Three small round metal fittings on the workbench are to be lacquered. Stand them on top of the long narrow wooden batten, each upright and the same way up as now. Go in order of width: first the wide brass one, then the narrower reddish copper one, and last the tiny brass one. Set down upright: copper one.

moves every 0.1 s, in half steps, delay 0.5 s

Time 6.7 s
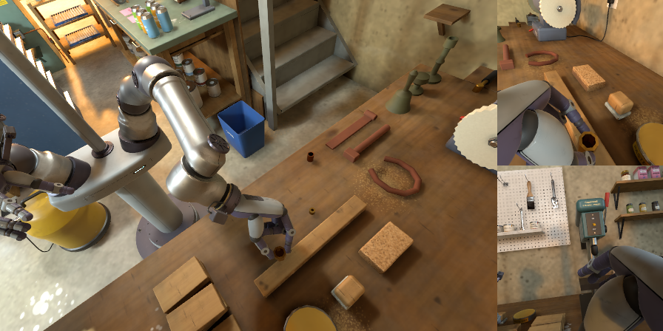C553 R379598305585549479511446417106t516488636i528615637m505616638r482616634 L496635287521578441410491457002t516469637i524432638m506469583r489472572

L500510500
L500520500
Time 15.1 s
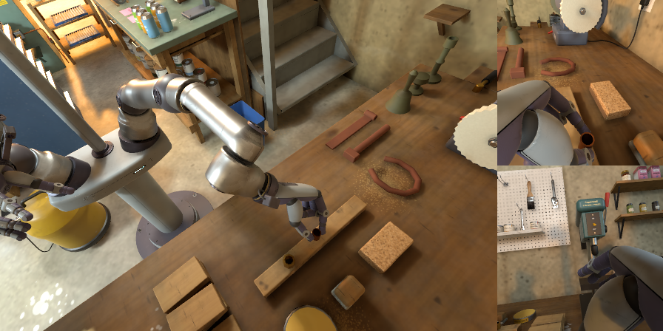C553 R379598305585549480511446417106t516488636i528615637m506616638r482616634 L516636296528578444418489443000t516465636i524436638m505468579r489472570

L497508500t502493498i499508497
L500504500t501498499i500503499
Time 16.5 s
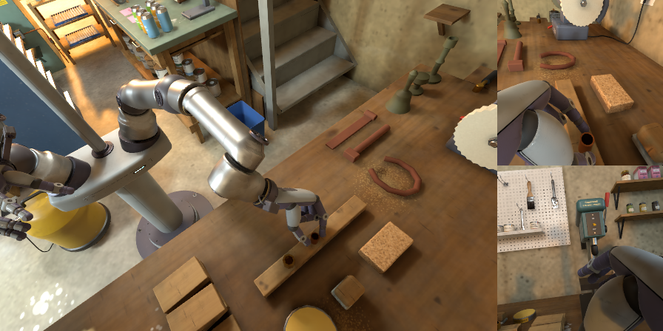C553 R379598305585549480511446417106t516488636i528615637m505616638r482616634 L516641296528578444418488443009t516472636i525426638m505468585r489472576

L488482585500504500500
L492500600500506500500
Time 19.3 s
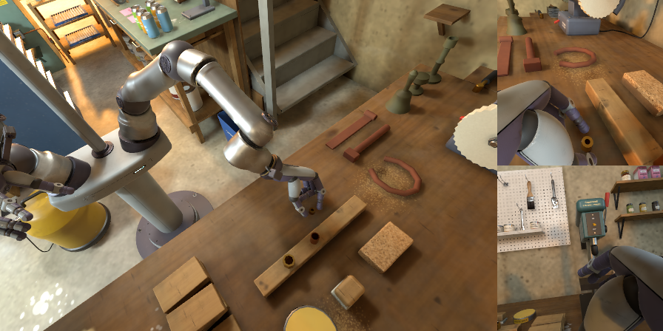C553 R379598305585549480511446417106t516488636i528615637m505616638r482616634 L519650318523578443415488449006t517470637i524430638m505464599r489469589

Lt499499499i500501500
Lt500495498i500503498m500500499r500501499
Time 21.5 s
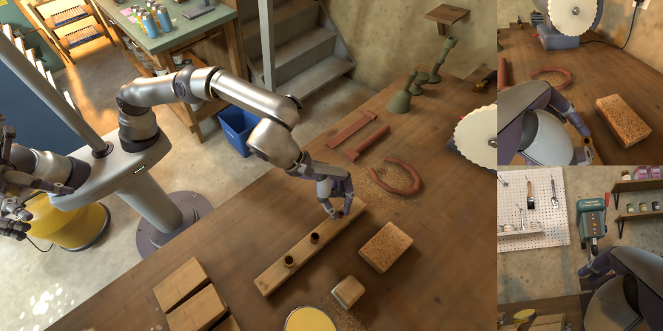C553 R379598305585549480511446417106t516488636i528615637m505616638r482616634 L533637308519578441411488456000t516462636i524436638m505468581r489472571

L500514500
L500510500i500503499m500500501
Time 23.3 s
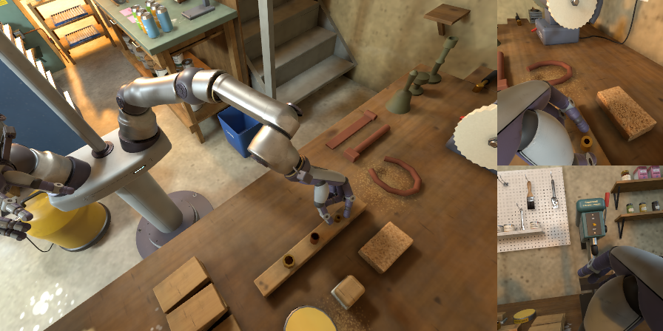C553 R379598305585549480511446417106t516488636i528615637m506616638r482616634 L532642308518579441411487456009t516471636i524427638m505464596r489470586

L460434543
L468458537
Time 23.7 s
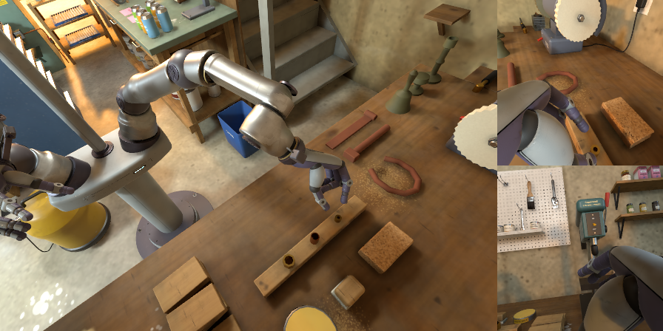C553 R379598305585549480511446417106t516488636i528615637m506616638r482616634 L529630313518578441411488456010t516471637i524427638m506464598r489469588

hold
hold
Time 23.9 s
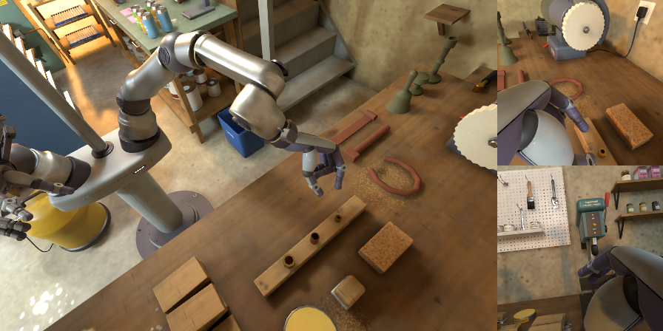C553 R379598305585549480511446417106t516488636i528615637m505616638r482616634 L524619320518578441411488456010t516471637i524427638m505463599r489469588

L500502500
hold
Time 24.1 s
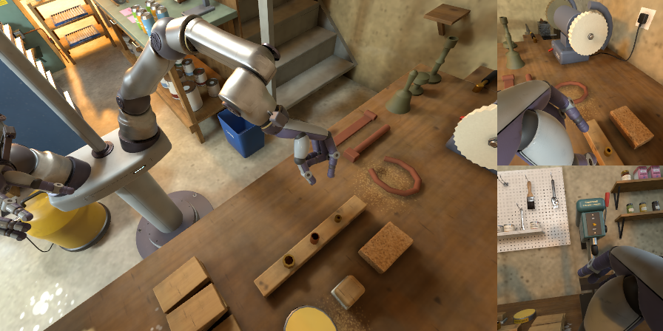C553 R379598305585549480511446417106t516488636i528615637m505616638r482616634 L521616323518578441411488456010t516471637i524427638m505463599r489469588

hold
hold
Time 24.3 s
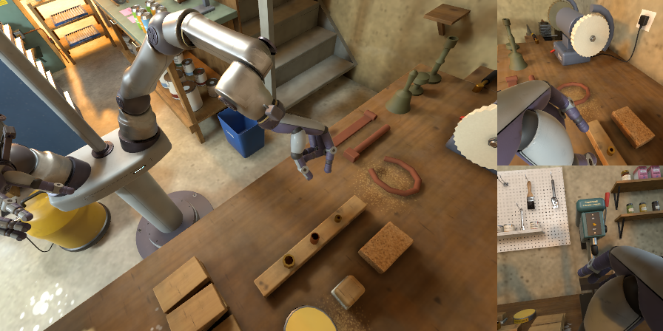C553 R379598305585549480511446417106t516488636i528615637m506616638r482616634 L521615324518579441411488456010t516471637i524427638m505463599r489469588

hold
hold
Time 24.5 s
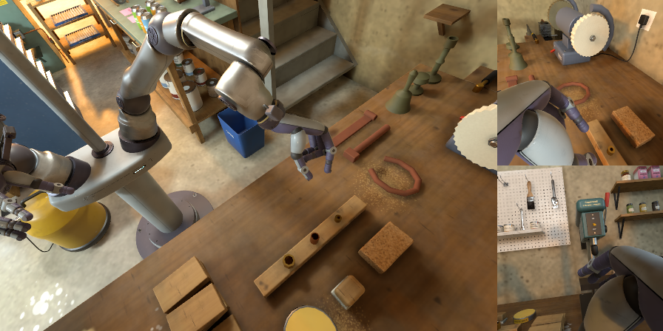C553 R379598305585549480511446417106t516488636i528615637m505616638r482616634 L521615324518579441411487456010t516471637i524427638m505463599r489469588

hold
hold
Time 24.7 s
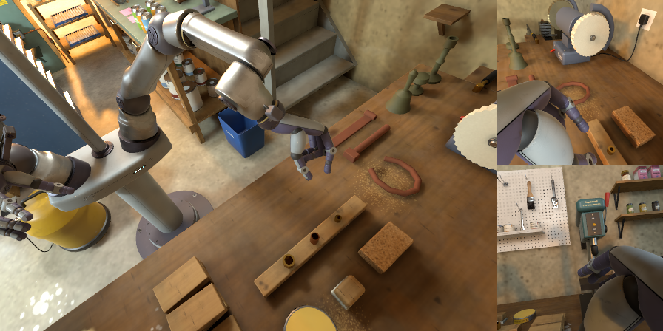C553 R379598305585549480511446417106t516488636i528615637m505616638r482616634 L520615324518579441411487456010t516471637i524427638m506463599r489469588

hold
hold
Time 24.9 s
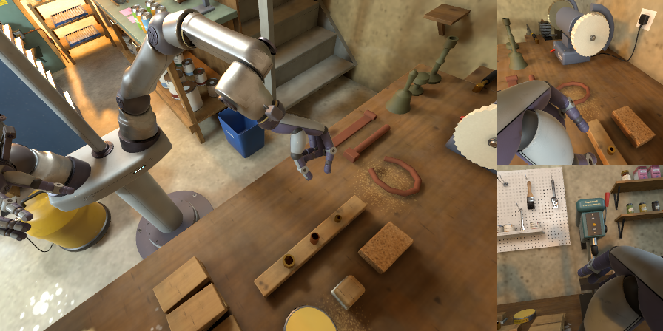C553 R379598305585549480511446417106t516488636i528615637m506616638r482616634 L521615324518579441411487456010t516471637i524427638m506463599r489469588

done
